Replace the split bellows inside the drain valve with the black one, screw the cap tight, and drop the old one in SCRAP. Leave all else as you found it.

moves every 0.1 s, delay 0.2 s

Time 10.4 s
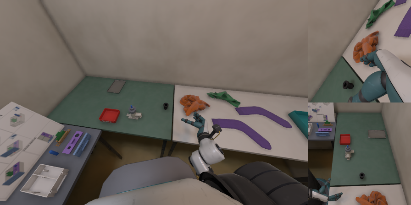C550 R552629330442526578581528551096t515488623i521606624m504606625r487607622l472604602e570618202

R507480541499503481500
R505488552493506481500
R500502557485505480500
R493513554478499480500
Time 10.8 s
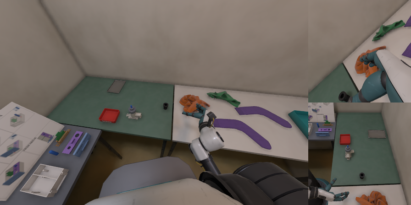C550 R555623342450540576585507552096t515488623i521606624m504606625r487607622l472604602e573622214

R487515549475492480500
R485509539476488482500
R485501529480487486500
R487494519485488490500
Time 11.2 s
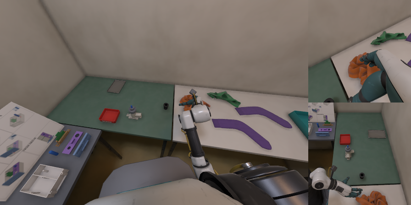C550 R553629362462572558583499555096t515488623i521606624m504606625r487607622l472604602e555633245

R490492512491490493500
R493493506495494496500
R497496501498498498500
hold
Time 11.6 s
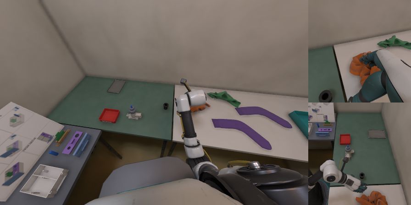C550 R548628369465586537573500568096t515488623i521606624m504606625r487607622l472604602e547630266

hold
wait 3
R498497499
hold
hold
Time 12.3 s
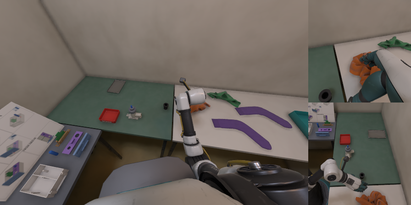C550 R548628369466587536573500568096t515488623i521606624m504606625r487607622l472604602e547630266

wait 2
Rr500498500
Ri501500500m501500500r500475500l501490505
Ri502500500m502500500r501445484l504460505
Ri502500500r502441459l507438484
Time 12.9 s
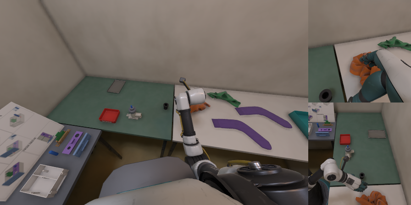C550 R548628369466587536573500568096t515488623i521606624m504606625r487600622l472603603e546630267

Rr502461446l506448457
Rr502487462l503475456
Rl500497473
Rr500500496l500500493
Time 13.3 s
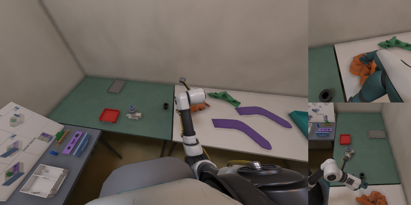C550 R548628369466587536573500568096t515488623i523606624m506606625r489540575l479538577e546630267

Rr500500498l501500498 B500500501
Rl501500498 B498503509
B495508524
B492514540
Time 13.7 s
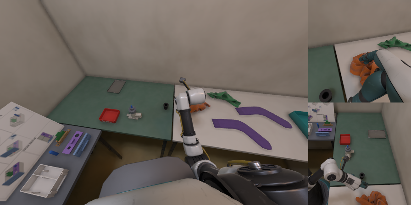C550 R548628369466587536573500568096t515488623i523606624m506606625r490540566l479538562e546630266

B489519553
B486523564
B484524571
B483525575
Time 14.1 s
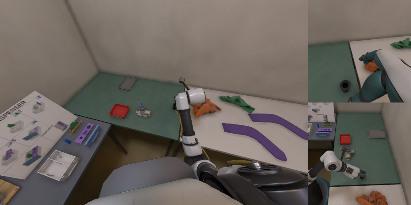C550 R548628368466587536573500568096t515488623i523606624m506606625r490540566l479539560e545630266

B484524573
B485523568
B487520560
B490516546
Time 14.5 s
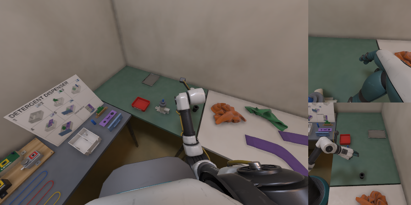C550 R548627369466587536573500568096t515488623i523606624m506606625r490540566l479539560e549630266

B493511532
B497506517
hold
hold
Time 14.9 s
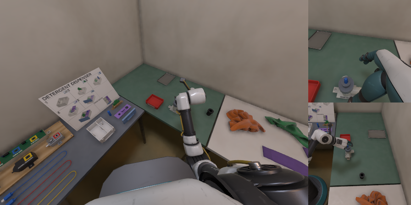C550 R549627369466587537573500568096t515488623i523606624m506606625r490540566l479539560e548630267

hold
hold
hold
hold
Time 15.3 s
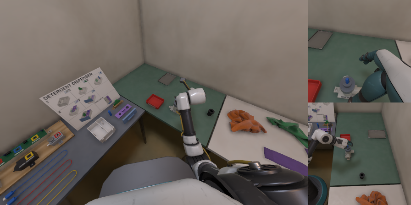C550 R548628369466587536573500568096t515488623i523606624m506606625r490540566l479539560e546630266

hold
hold
R499500501499502499500t500502501i501497501m500498500
R498501502497504499500t500512501i501487501m500488500
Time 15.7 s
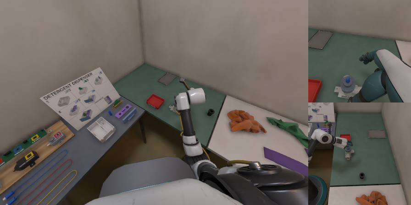C550 R548627369466587536573500568096t515488623i523606624m506606625r490540566l479539560e546630267

R496504504495507498500t500511501i500487501
R496507506493510497500t500506500i500495500m500490500
R495509507491513495500t500504500i500498500
R495510509490515495500t500511501i500495500m500495500r500500499l500501498
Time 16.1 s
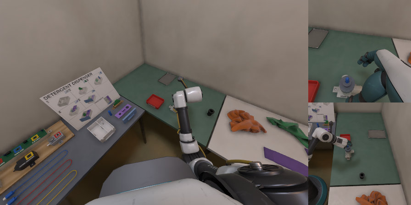C550 R548630370471590534579502561081t515499624i524593626m506595625r490540566l479539560e540629270

R495510509490516495500t500503500i500498500m500499500r500501500l500501499
R495510509490516495500
R495510509489516495500r500500501
R495510509489515495500
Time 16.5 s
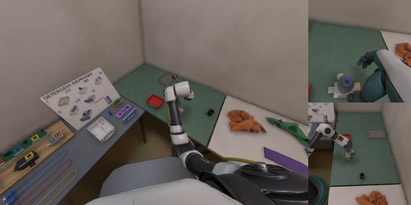C550 R547635374484595525591504542073t515503624i524591626m506592625r490541566l479539559e530624279

R496510509490515495500t500499500
R496511508490515495500
R496514507491515496500
R497517505492515497500
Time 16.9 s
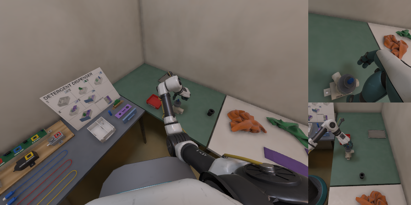C550 R546639377493599515597503524076t515502624i524592626m506592625r490540566l479539559e526619286

R498521503494515498500
R499523501495514499500
R499524500496513499500
R499522500496512500500
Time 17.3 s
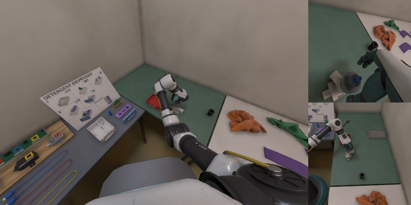C550 R545647378499600505600500503076t515501624i524592626m506592625r490540566l479539559e524612295

R499516499497509500500
R499509499499505500500
R499504498500502500500
hold
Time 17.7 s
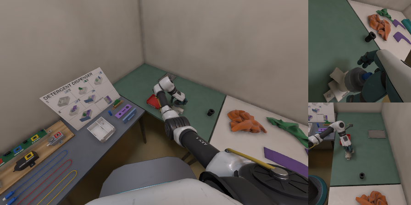C550 R545656378500600500599500488076t515501624i524592626m506592625r490540566l479539559e524606301

hold
Rt500505500i500496500m500495500
Rt500511500i500490500m500489500
R500498498t500513500i500489500m500488500
Rt500512500i500489500m501488500
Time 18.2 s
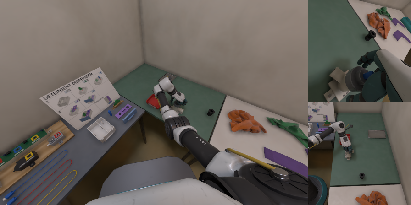C550 R545656378500600500599500487075t515502624i524591626m506591625r490540566l479539559e524606301

Rt500511500i500488500m501488500
R499498499t500499500i500495500m500499500
Rt501515498i499495499m500494498r500500498l500500499
Rt502532493i498488497m499487495r500500497l500500497
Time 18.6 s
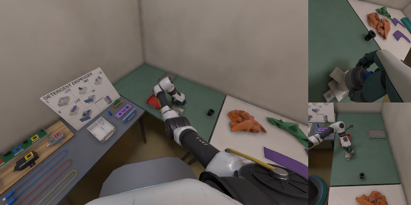C550 R546656378500600500599500487051t515512625i524578626m507578626r490540566l479539559e524607301

Rt504543487i498481496m499480494
Rm499480493r500500497
R499498499500497500500t504543486i498477495m500477493r500500497l501501498
R500498499500493500500r500500497l501501498
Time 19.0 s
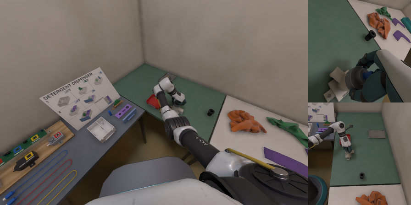C550 R545657378500600500599500488048t515516624i524578625m505578625r490540564l479540557e524607301

R500498499500485500500r500500497l501501498
R499498499500477500500r500500497l500500498
R499498500501467500500
R499498501501459500500t498543485r500501497l500500498
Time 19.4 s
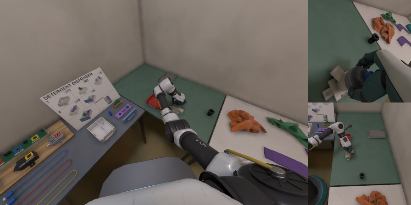C550 R545657378500600499600500501047t519515625i524577625m505577625r490540560l479541554e525609298

R499498501501451500500
R499498500500445500500
R499498499501442500500i497479495r499501499l500501499
R500498499501441500500
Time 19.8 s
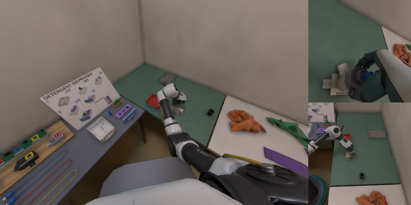C550 R545656378499600499577501563047t516515625i525577625m505577625r491541557l479541552e529622284

R500498499501441500500
R500498500500442500500r500502499
R500498500500442500500
R500498500501442500500
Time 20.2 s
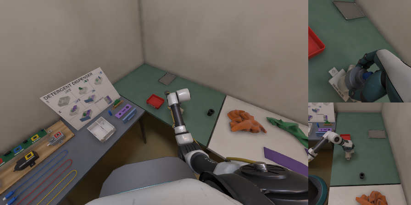C550 R545656378500600500518500598048t516515625i524577625m505577625r490542556l478542551e539626277

R500498500501441500500
R500498500500442500500
R500498500499442500500
R500498501500443501500
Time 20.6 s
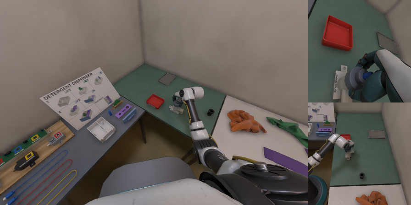C550 R545656378501600500434500576048t516515625i524577625m505577625r490543556l478542551e559621284

R500498501500447501500
R500498501500452501500
R500498500499462500500t498527494i498487498m500487497
R499498500499477500500t499504500i500497500m500497500
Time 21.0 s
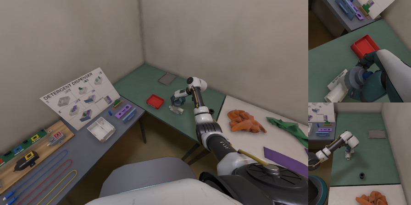C550 R545656378500600501401500513047t518515625i524577625m506577625r490543556l478542551e558608300

R499498500499490500500t499498500i500501500m500501500
Rt499496500i500503500m500504500
Rt498492499i499507500m500508500r500499501l500499501
Rt497489499i499512499m500512499r500499502l500498504
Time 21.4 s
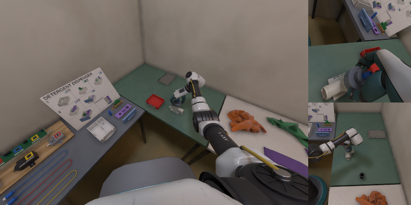C550 R545656378500600500400500492052t518512625i525579626m505578626r490543556l478542551e556602306

Rt498494500i499509500m501506500r500498506l500499503
Rt498499500i500502500r500499504l501499506
Rr500499507
R500498497t500502500l501499504
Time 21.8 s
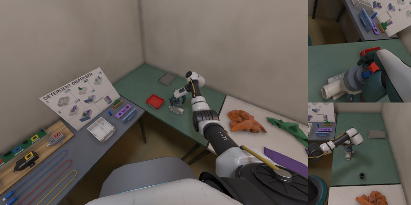C550 R545656378500600500400500492071t516503624i524590625m506588625r490541560l478540554e555601306

R500498497r500499503l500500502
Rt500501500r500500502l500500501
hold
Rr500500501
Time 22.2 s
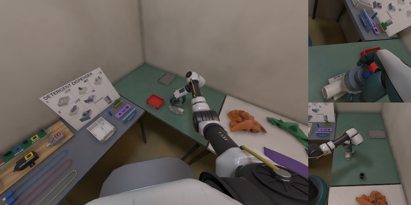C550 R545656378500600500400500492067t515506624i524588625m506587626r490540566l479539559e555602306

hold
R499498498500501500500t500502500i500499500m500499500
R499498498500513500500t500505500i500498500m500498499r500500499
R500498498501529500500t500501500i500499500m500499500r499500500
R500498498501541500500r499500500
R499498498500548500500r500500501
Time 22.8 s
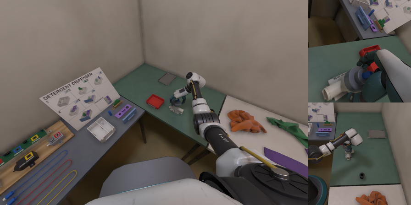C550 R545656378500600499400500503063t515508624i524586625m506586625r490540566l479539559e557603304

R498498499500553500500
R497499499500557500500
R498499499500559500500
R498499499500560500500
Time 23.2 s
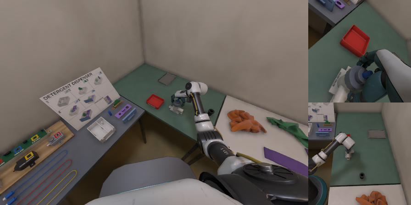C550 R545656378500600500431501572064t515507624i524586625m506586626r490540567l479539559e559620284

R499498500500558500500
R499499500500559499500
R499499499500559499500
R498499499500560499500
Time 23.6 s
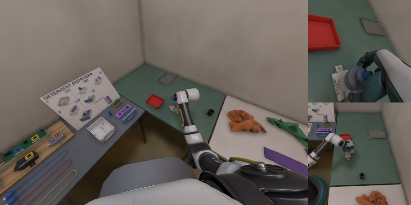C550 R545656378499600500495500600064t515507624i524586625m506586626r490540567l479539559e549626277

R498499500499561499500
R499499500499560499500
R499498500499560499500
R499498499499560499500
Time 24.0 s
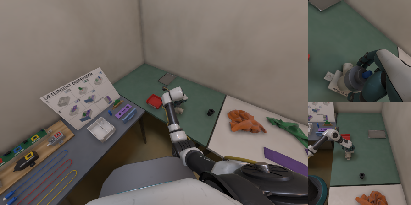C550 R545656378499600500570501572064t515507624i524586625m506586626r490540567l479539559e532624280

R499497499499558499500t500503500i500498500m500497500
R499497498499543499500t500512500i500488500m500488500
R499497498499523499500t500502500i500499500m500498500r500500499
R499498498t500508500i499497500m500497499l500500499
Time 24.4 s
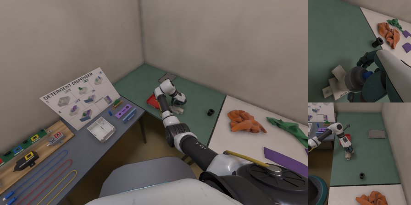C550 R545656378500600501600500495057t515511624i524583626m506582626r490540567l479539559e525609298

R499498498500500500500t501515498i499496499m500495498r500500497l500500497
R499498499500495500500t502523497i499489499m500490498r500500497l501500497
R500498499500490500500r500500497
R500498500500476500500t501522496i499489499m500489498r500500497l501501498
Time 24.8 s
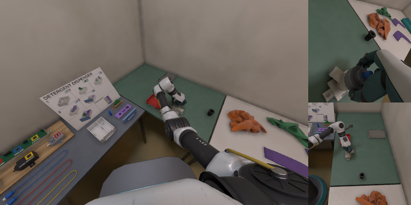C550 R545656378500600500600500490050t515515624i523580625m506579625r490540564l479539557e525608299

R500498500500458501500t501522496r500500497l501501498
R500498499501445500500r500500497l500500498
R500498499501442500500r500500497l500500498
R500498499501441500500
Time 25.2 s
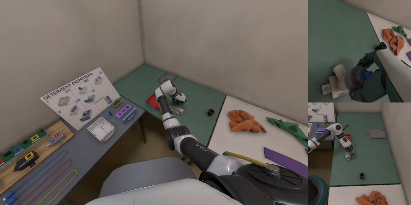C550 R545656378499600499596501530049t515515624i523579625m506579625r490540561l479540555e526614293

R499498500500442500500r500501497l500501498
R499498499500441500500
R499498499500441500500
R499498499501441500500r499501499l500501499
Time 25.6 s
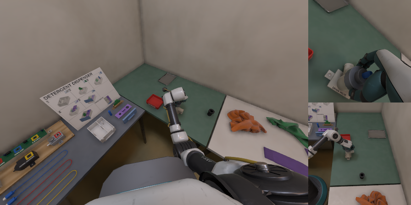C550 R545656378500600499545501589049t515515625i523579625m506579625r490541558l479541553e534625279

R499498499500441500500
R499498499500442500500
R499498499499442501500r500502499
R499498499499441501500
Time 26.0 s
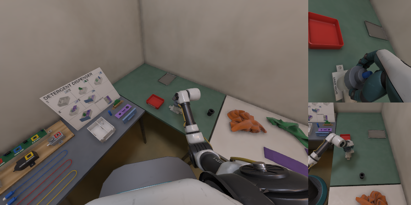C550 R545656378501600500457500590049t515515625i523579625m506579625r490542557l478542551e555624279

R499498499499441501500
R498498498500445501500
R499498498500449501500
R499498498500457500500t500516497i500493499m500493498
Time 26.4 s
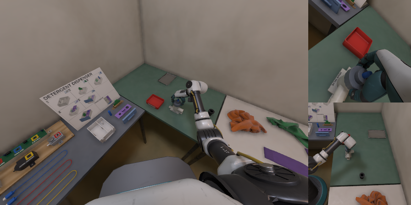C550 R545656378500600500409500542049t515515624i523579625m506579625r490543556l478542551e561616290

R499498498500473500500t500505500i500498500m500498500
R499498498500488500500t500499500i500501500m500501500
Rt500497500i500504500m500504500
R499498498t500495500i500506500m500506500
